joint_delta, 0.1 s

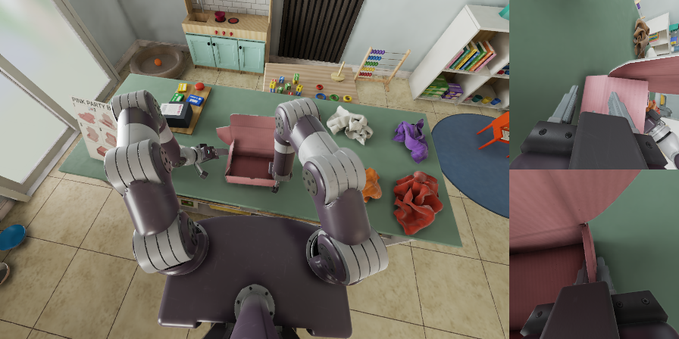R joints -22 57 25 105 22 -41 3, 463 -88 26, 56 -4 -83, -5 -100 2, 13. L joints 22 54 28 96 -73 -49 61, 484 183 79, 49 -58 -65, -5 -76 65, 58. Torso joints 767. Base. Head 3 62. Camera 6 5 844, 47 2 -88, 5 -100 0

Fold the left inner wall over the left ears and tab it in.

R496509503493507484497496 L448471517524559501481501 B500500500
